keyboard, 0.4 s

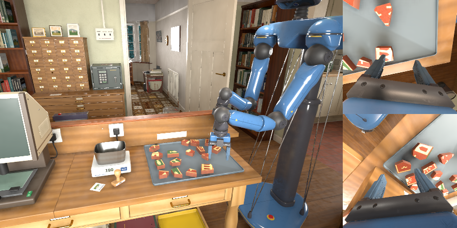R 283 519 1208, -19 98 1, -26 -4 -96, 77. L 241 553 912, 1 100 0, 98 -1 -19, 76. Base. Camera 642, 0 34 94, 100 0 0

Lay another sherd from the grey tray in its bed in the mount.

R> a27 f47 s6 i2 q2 l1 L> a45 f17 s7 q1
